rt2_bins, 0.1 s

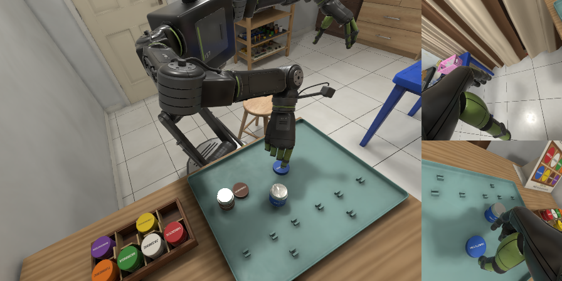R 487 -195 78, 0 1 -100, 40 -92 -1, 37, tips 15 11 124, 15 83 126, 6 44 74, -10 41 66, -21 39 60. L 437 281 209, 0 0 -100, -100 0 0, 96, tips 15 12 123, 21 -106 124, 4 -106 125, -13 -107 122, -28 -104 102. Base. Camera 607 -566 570, -52 45 -73, 77 62 -17

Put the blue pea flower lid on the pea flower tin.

0 129 128 117 128 128 128 151 128 128 128 128 128 128 128 128 128 128 128 128 128 128 128 128 128 128 128 128 128 0 128 128 128 128 128 128 128 128 128 128 128 128 128 128 128 128 128 128
